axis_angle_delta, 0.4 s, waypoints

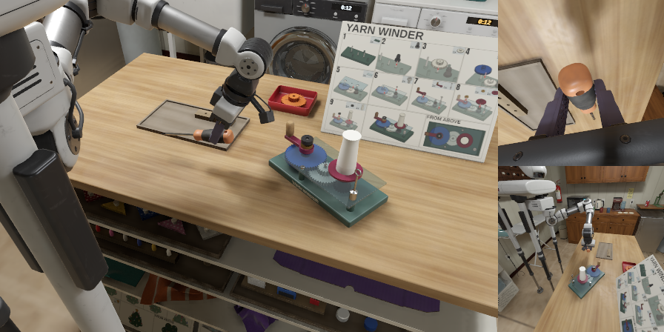R 619 -90 928, 0 41 -91, -100 0 0, 33. Base. Camera -60 -451 1470, 71 29 -64, 37 -93 -1

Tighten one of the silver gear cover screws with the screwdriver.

position: 2.1 -11.0 10.6; rotation: -0.99 -0.03 0.10 23.4; gripper: 0.0
base: 0.0 0.0 0.0
